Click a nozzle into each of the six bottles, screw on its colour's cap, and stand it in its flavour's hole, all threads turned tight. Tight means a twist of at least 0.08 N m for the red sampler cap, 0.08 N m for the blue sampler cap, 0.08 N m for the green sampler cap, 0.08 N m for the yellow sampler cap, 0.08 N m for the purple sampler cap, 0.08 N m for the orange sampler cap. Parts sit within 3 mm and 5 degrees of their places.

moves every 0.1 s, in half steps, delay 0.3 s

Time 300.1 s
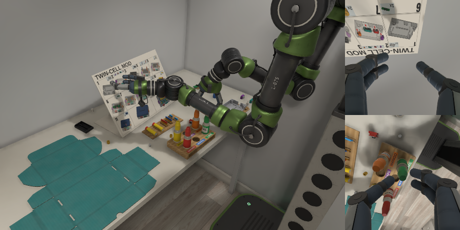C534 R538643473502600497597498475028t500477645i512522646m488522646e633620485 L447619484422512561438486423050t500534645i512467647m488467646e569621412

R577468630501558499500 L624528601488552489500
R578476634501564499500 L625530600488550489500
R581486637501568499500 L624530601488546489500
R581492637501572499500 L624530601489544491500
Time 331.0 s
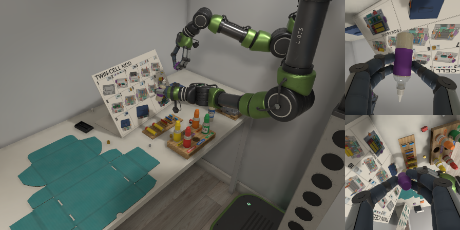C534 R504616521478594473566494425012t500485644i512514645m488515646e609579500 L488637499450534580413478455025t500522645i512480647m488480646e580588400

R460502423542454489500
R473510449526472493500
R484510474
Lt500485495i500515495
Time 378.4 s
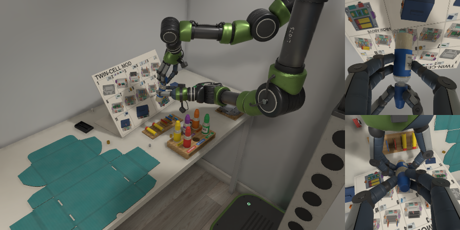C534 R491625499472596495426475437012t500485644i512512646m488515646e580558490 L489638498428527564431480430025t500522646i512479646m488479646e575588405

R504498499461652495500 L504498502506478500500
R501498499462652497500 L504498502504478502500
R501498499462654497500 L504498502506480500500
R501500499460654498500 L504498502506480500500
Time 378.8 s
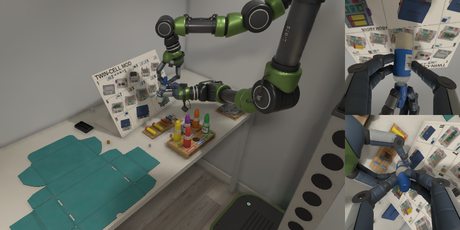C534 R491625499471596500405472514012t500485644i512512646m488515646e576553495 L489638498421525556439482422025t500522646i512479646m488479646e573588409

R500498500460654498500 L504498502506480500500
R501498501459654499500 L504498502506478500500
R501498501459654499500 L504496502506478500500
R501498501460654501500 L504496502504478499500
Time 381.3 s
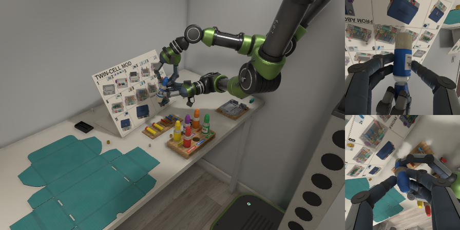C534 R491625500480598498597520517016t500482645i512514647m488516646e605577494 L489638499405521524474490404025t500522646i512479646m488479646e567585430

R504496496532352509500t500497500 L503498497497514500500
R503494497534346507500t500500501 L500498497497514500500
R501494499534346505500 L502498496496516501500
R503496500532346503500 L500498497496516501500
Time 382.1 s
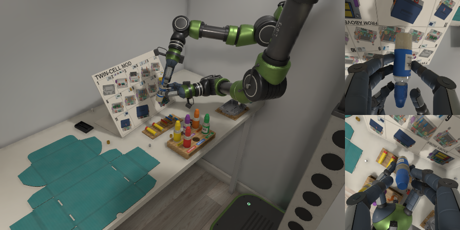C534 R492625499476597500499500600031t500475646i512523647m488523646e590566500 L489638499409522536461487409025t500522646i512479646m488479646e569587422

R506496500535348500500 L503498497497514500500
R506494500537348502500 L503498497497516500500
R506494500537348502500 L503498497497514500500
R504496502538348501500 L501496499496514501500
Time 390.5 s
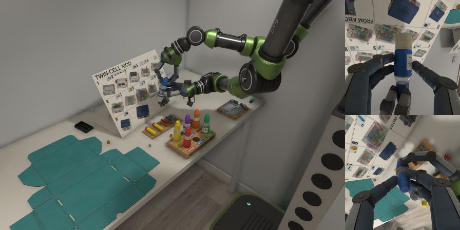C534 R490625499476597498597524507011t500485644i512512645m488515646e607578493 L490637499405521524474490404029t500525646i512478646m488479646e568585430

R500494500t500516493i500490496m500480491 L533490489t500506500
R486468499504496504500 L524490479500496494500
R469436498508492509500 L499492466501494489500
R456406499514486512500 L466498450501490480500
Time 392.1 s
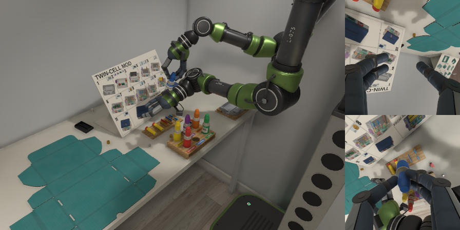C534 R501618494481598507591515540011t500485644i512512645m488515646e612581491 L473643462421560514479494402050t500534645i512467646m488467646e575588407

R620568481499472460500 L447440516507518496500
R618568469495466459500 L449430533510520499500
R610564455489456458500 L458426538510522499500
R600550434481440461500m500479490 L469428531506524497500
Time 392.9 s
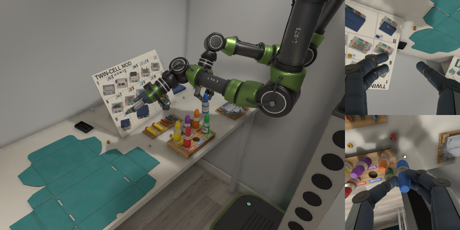C534 R537638484518598505570484570011t500485644i512512645m488515646e625585490 L461631458433568529462502407050t500534645i512467646m488467646e575588407

R442496406476434530500 L516480482488526489500
R416496431488450540500 L521490481489520491500
R410502454498464542500 L518496484492514494500
R429514475503478533500 L513498488494508497500
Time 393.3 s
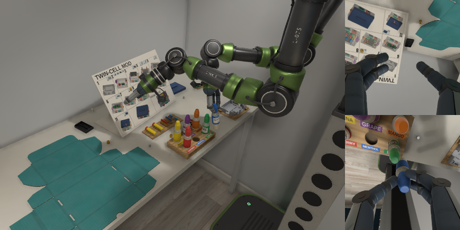C534 R543641469525597499531493595011t500485644i512512645m488515646e621584488 L460623459441572537449502414050t500534645i512467646m488467646e575588407

R454524488503488521500
R479522495
hold
hold
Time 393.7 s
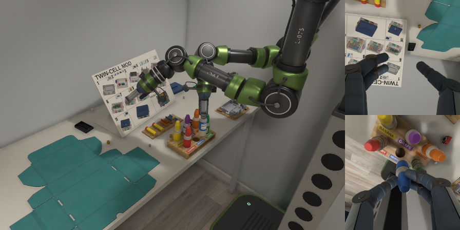C534 R530641459505600499508501600011t500485644i512512645m488515646e615581485 L463622456448576538441500419050t500534645i512467646m488467646e577588406

hold
R503498500501500501500
hold
hold
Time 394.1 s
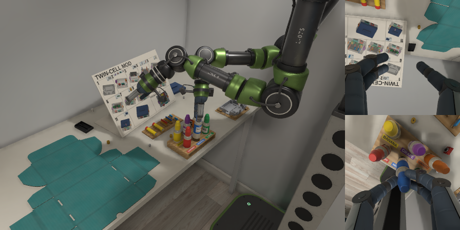C534 R527644459501600500506500600011t500485644i512512645m488515646e613581485 L463622456448577538441500420050t500534645i512467646m488467646e577588406

R500502500502500496500i500491497
R497506500503500492500
R497510500503500492500
R499514499
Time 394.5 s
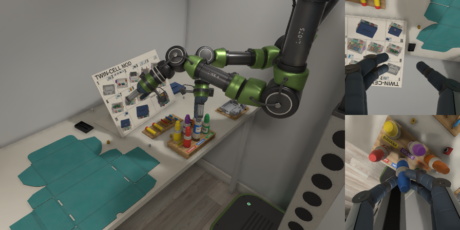C534 R527644459500600500506500600011t500485644i512512645m488515646e613581485 L463622456448577538441500420050t500534645i512467646m488467646e577588406

R501516499
R503516500
R503516500
R503518500t500515494i500491496m500478489
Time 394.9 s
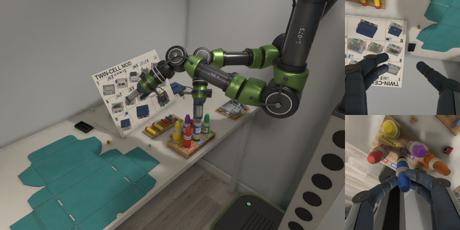C534 R526646459504600502506498600011t500485644i512513646m488515646e610580484 L463622456448577538441500420050t500534645i512467646m488467646e577588406

R503520500
R503522500
R503524500
R503522500
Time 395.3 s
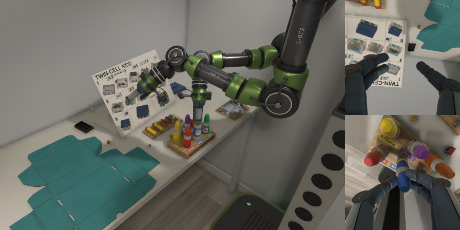C534 R526649459504600502506498600011t500485644i512513646m488515646e610579484 L463622456448577538441500420050t500534645i512467646m488467646e577588406

R503518500
R503512500
hold
hold
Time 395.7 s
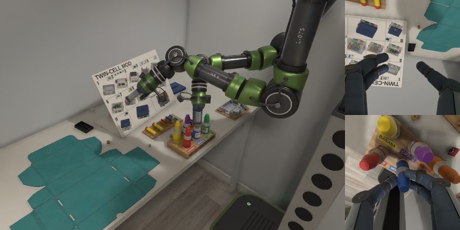C534 R526653459504600502506498600011t500485645i512512645m488514646e609579484 L463622456448577538441500420050t500534645i512467646m488467646e577588406

hold
R503502500500502500500t500512495i500494498m500484493
Rt500504498i500498499m500494498
R503502500500504500500t500499500i500501500m500501500
R503500500500504500500t500498500i500502500m500502500
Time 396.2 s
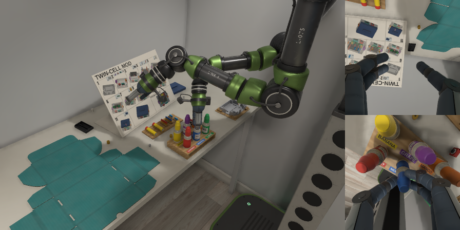C534 R526654459504600502506498600011t500485645i512512645m488514646e608579484 L463622456448577538441500420050t500534645i512467646m488467646e577588406

R504490502500502500500t500497500i500504500m500503500
R504476502500498500500t500496500i500505500m500504500
R503454500500496500500t500495500i500508501m500505500
R503434500t500496501
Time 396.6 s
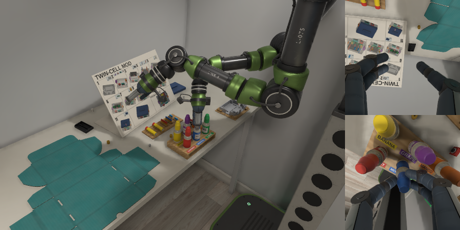C534 R526654459504600502508498600016t500482645i512514645m488517646e609579484 L463622456448577538441500420050t500534645i512467646m488467646e577588406

R503402500
R503382500
R503400500
hold
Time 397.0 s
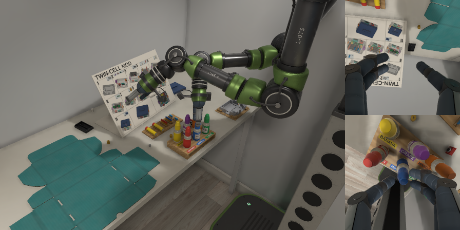C534 R526647459504600502506498600027t500477645i512521646m488521646e610579484 L463622456448577538441500420050t500534645i512467646m488467646e577588406

hold
R503490500
hold
hold
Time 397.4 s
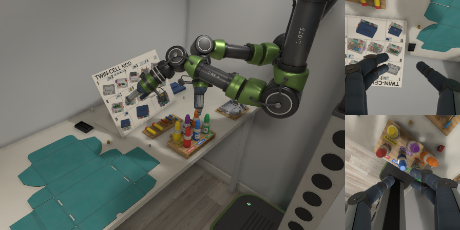C534 R526634459504600502506498600028t500477646i512522646m488522646e611580484 L463622456448577538441500420050t500534645i512467646m488467646e577588406

hold
hold
hold
hold
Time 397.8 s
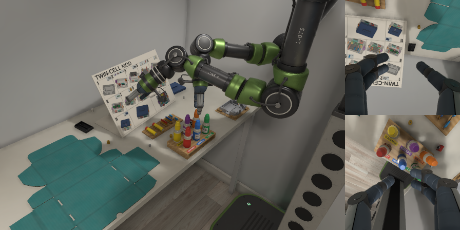C534 R526633459505600502506498600028t500477646i512522646m488522646e611580484 L463622456448577538441500420050t500534645i512467646m488467646e577588406

hold
hold
hold
hold
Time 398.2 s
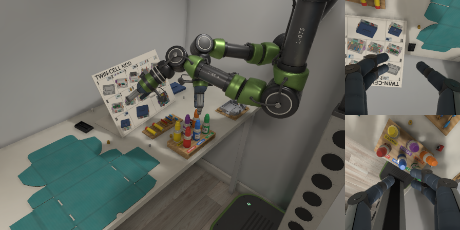C534 R526633459505600502506498600028t500477646i512522646m488522646e611580484 L463622456448577538441500420050t500534645i512467646m488467646e577588406

hold
hold
hold
hold
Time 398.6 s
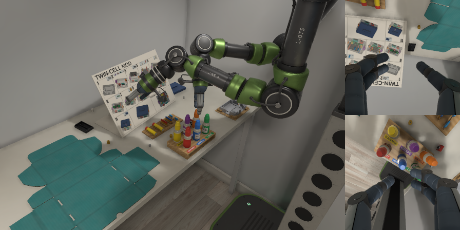C534 R526633459505600502506498600028t500477646i512522646m488522646e610580484 L463622456448577538441500420050t500534645i512467646m488467646e577588406

done
